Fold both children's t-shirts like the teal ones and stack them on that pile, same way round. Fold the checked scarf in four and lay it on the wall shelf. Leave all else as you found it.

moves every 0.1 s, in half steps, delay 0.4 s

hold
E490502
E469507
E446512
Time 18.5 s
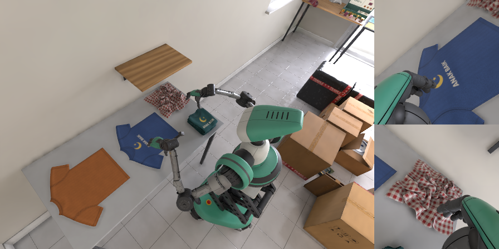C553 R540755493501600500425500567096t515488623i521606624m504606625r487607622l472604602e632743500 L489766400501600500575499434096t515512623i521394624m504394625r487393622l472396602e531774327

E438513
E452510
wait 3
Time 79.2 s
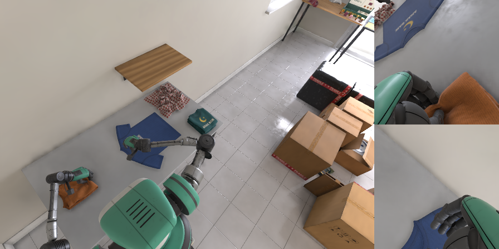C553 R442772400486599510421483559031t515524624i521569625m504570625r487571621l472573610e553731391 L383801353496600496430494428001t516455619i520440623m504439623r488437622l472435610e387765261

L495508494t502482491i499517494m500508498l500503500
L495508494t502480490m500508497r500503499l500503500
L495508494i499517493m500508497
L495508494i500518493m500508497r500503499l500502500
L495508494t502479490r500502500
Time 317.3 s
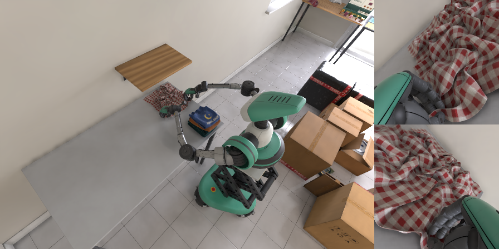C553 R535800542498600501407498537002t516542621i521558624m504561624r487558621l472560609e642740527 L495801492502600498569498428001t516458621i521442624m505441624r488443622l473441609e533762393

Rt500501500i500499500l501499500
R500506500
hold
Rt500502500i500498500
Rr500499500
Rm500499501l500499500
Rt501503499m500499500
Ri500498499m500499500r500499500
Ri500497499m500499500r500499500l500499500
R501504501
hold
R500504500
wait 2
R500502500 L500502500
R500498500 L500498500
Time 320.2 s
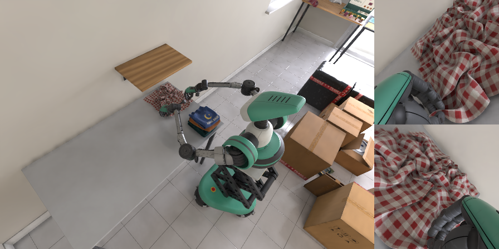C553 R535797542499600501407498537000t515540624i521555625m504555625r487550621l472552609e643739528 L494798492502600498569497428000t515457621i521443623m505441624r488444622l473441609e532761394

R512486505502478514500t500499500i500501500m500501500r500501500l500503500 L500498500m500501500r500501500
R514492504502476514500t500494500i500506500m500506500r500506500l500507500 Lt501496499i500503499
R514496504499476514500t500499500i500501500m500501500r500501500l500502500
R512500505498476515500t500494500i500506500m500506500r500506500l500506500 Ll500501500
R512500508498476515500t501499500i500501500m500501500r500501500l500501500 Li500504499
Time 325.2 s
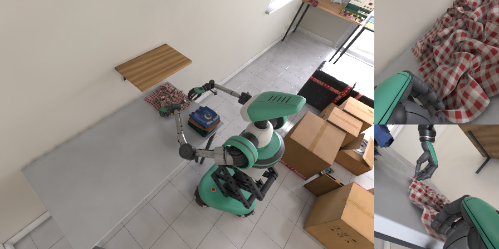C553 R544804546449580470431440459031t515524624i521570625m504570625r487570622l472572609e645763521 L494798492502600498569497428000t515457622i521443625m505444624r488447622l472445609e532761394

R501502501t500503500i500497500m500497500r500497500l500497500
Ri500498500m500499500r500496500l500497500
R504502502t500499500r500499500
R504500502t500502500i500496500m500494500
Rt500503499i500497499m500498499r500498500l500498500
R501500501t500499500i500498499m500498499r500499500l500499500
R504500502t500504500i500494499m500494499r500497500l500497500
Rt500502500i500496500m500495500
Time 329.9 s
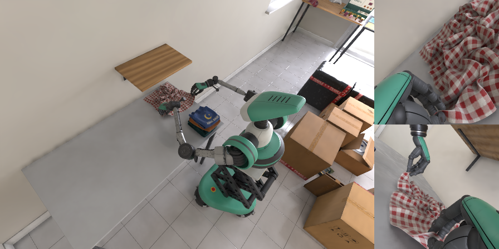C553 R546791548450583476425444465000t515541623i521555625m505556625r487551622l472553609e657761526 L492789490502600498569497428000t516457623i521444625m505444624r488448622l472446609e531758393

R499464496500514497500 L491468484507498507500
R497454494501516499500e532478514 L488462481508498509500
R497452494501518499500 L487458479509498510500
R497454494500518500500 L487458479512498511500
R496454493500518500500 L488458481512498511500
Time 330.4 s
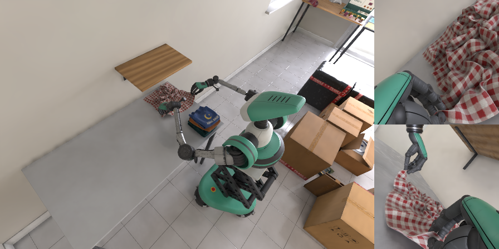C553 R546788548450584479422446469000t515541623i521555625m505556625r487551622l472553609e659760527 L492787489499600501570501428000t516457623i521444625m505444624r488448622l472446609e530758391

R495452494501516499500 L488458481509496510500
R496454496500514497500 L488458481508496509500
R497456494500514497500 L488458481507498507500
R497456494500512497500 L487458482505498506500e494484481
R497456494500512497500 L490458482505498506500e494482481
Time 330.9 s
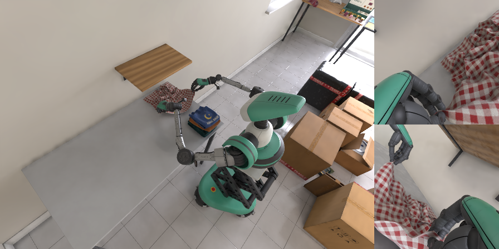C553 R545776547448585489417447482000t515541623i521555625m505556625r487551622l472553609e667754530 L488776484489599510570515431000t516457623i521444625m505444624r488448622l472446609e529757383

R496456496500512497500 L490458482505498506500
R496456496500512497500e501462507 L488456481505498506500
R497456494500512494500 L488458481505498506500
R499456496502512496500 L488458481505498506500
R497458494500510497500 L490456482505496506500
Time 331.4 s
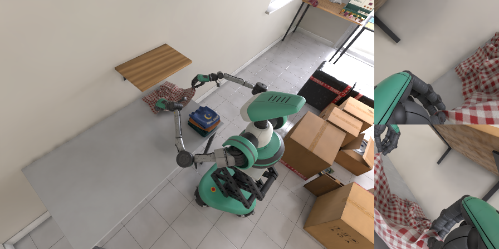C553 R544764546449586495414449492000t515541623i521555625m505556625r487551622l472553609e669746532 L484764479482597516571524433000t516457623i521444625m505444624r488448622l472446609e528753377

R496460496500510497500 L491458484505496506500
R496466496500510497500 L492466485505498506500
R499476496500508497500 L495476488
R500488497 L497488494501500501500
hold
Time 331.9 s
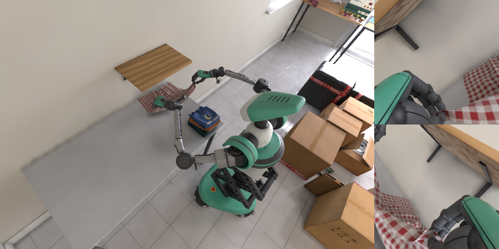C553 R543752545452588501412452502000t515541623i521555625m505556625r487551622l472553609e669737534 L481752475477595520571531437000t516457623i521444625m505444624r488448622l472446609e527750374

hold
hold
hold
hold
hold
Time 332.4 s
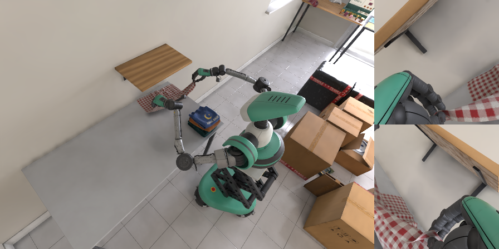C553 R542748544453588503412453506000t515541623i521555625m505556625r487551622l472553609e668734534 L479748473474594522570534438000t516457623i521444625m505444624r488448622l472446609e527749372

hold
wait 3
R500488500 L499488496501500501500
R501476499 L496476493503498503500
R502462496500500503500 L495462488504498504500
R502454496501502504500 L494452487504498504500
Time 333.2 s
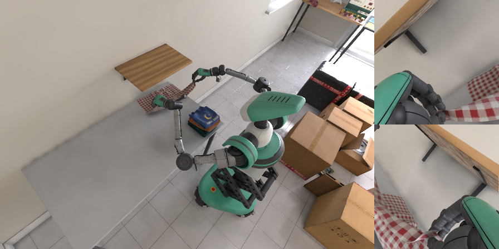C553 R542748544453588503412453506000t515541623i521555625m505556625r487551622l472553609e668734534 L479748473474594522570534438000t516457623i521444625m505444624r488448622l472446609e527749372

R500450497501502504500 L492448485504498504500
R500448497 L492450485504498504500
R500450497500502503500e494478500 L492450485505496506500
R499448496501502504500e499478499 L494450487505496506500
R500448494501502504500 L494448487504498504500
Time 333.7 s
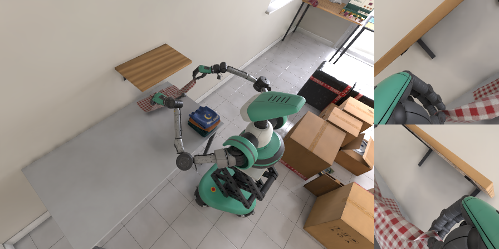C553 R542740544452587504413452506000t515541623i521555625m505556625r487551622l472553609e668733534 L478739471471592525570538440000t516457623i521444625m505444624r488448622l472446609e526747372

R500448494 L494448487504498504500
R500450497500500503500 L495450488504498504500
R500450497500500506500 L496450490505498506500
R499450496 L496448490505498506500
R499446493501502504500 L496448490504498504500
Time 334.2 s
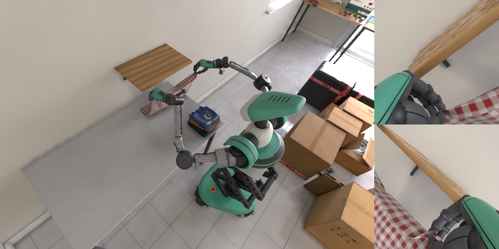C553 R542726543449586505414449507000t515541623i521555625m505556625r487551622l472553609e666727534 L476726467466590528570544443000t516457623i521444625m505444624r488448622l472446609e525743372

R499446493 L496448490504498504500e497474505
R497448494 L496448490503498506500
R497448494500500503500e488474495 L496448490503498506500
R497448494 L495448491504498504500
R499448493501502504500 L496448493
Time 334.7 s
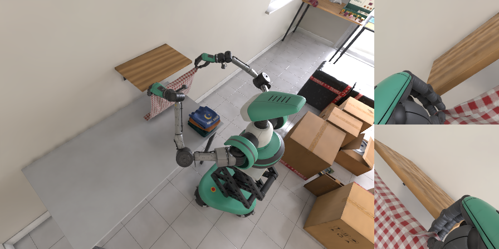C553 R542712542446584505416446508000t515541623i521555625m505556625r487551622l472553609e663723533 L474712465461587531569549447000t516457623i521444625m505444624r488448622l472446609e525738374

R499448493 L498448491504500504500
R496448493500500503500 L498448491505500506500
R496446493500500503500 L496446490504498504500
R496446493501502504500 L498448491504498504500
R496448493 L500450494503498506500
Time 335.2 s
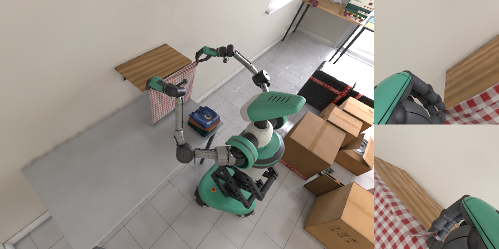C553 R541696540444583506418444508000t515541623i521555625m505556625r487551622l472553609e658716531 L472696462457584533567554449000t516457623i521444625m505444624r488448622l472446609e524731377

R496458493 L500458494
R497470494501500501500 L499470496503498503500
R500484497 L499484499
hold
hold
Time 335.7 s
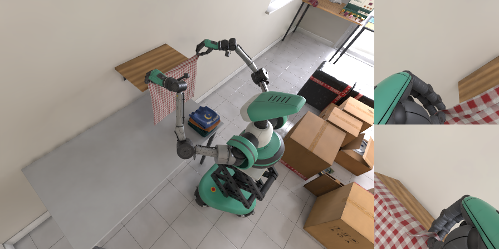C553 R539683538442581506419442509000t515541623i521555625m505556625r487551622l472553609e653710529 L472683460453581534566558452000t516457623i521444625m505444624r488448622l472446609e524724381

hold
hold
hold
hold
hold
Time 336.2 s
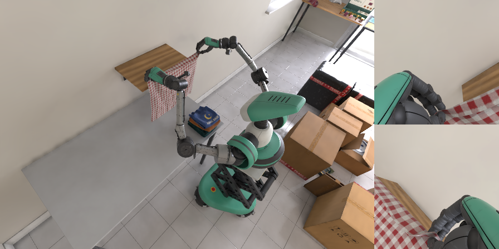C553 R539681538442581507419441508000t515541623i521555625m505556625r487551622l472553609e652709528 L471681460452581535565559453000t516457623i521444625m505444624r488448622l472446609e524723382

hold
hold
hold
hold
hold
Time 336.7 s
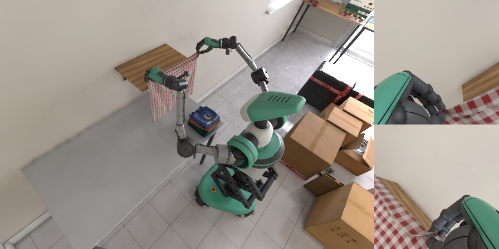C553 R539681538442581507419441508000t515541623i521555625m505556625r487551622l472553609e652709528 L471681460452581535565559453000t516457623i521444625m505444624r488448622l472446609e524723382

hold
hold
hold
hold
hold
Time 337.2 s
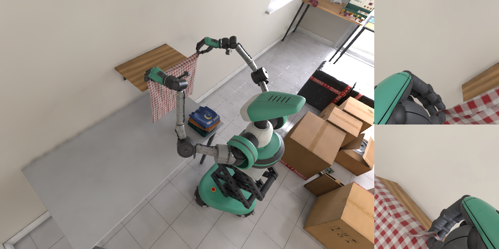C553 R539681538442581507419441508000t515541623i521555625m505556625r487551622l472553609e652709528 L471681460452581535565559453000t516457623i521444625m505444624r488448622l472446609e524723382

hold
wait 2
B501503502
B502513509
B504527519
B506541528
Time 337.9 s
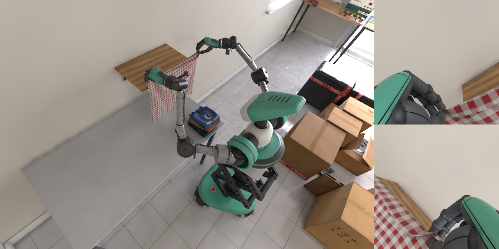C553 R539681538442581507419441508000t515541623i521555625m505556625r487551622l472553609e652709528 L471681460452581535565559453000t516457623i521444625m505444624r488448622l472446609e524723382

B507551535
B507557539
B508559541
L507496500500502500500 B508558540
B507553537
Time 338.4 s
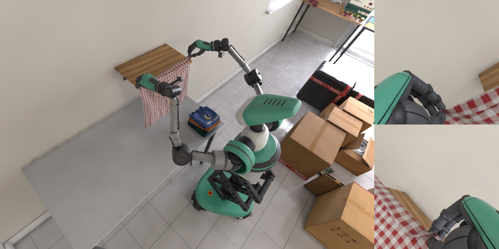C553 R521681523441581502419441503000t515541623i521555625m505556625r487551622l472553609e638709521 L459680441450581531568559457000t516457623i521444625m505444624r488448622l472446609e518723369

L503498501 B505545531
B504534524
B503520514
B502507506
B501500506
